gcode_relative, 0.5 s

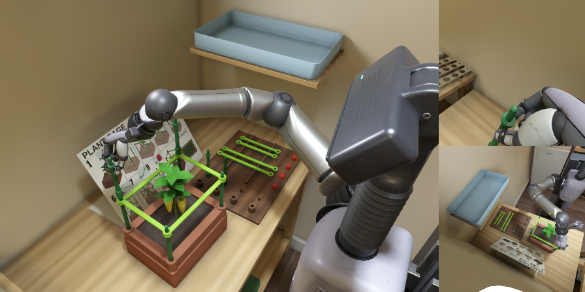R 582 42 1105, -7 45 -89, 100 6 -5, 1, tips 13 30 105, 14 50 105, 5 37 62, -8 30 55. Base. Camera 87 392 1657, 39 -65 -65, -85 -52 1

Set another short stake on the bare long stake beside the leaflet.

G91 G1 X-0.1 Y-0.6 Z-9.9 A0.0 B0.0 C0.0 S0.0
